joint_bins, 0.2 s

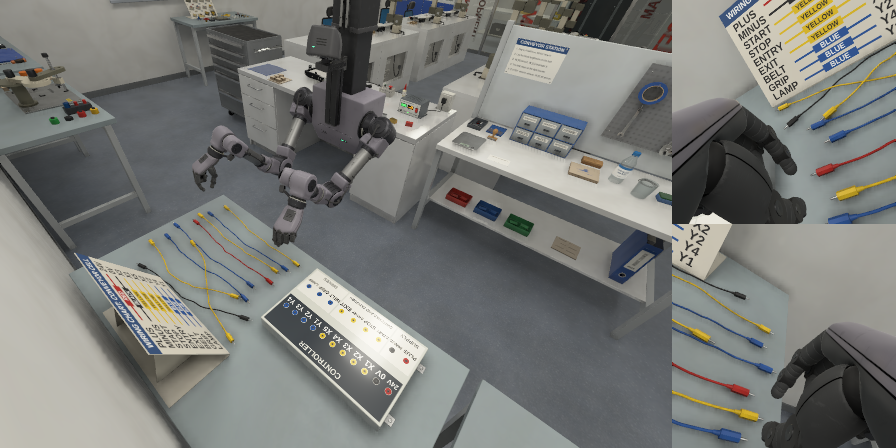R joints 42 -11 95 -19 -96 9, 633 -232 151, 7 0 -100, 97 -24 7, 11, tips 15 28 124, 22 65 125, 5 43 74, -11 40 66, -27 38 60. L joints 42 -11 95 -19 -96 9, 634 231 151, 7 0 -100, -97 -23 -7, 11, tips 15 -28 124, 22 -64 125, 5 -44 74, -11 -40 66, -27 -38 60. Torso joints 338. Base. Camera 1112 803 936, -59 -43 -68, -63 77 6

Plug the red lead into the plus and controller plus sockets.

128 124 119 115 138 123 30 128 128 128 128 128 128 128 128 128 128 128 128 128 128 128 129 124 119 116 137 123 29 128 128 128 128 128 128 128 128 128 128 128 128 128 128 128 128 128 128 128
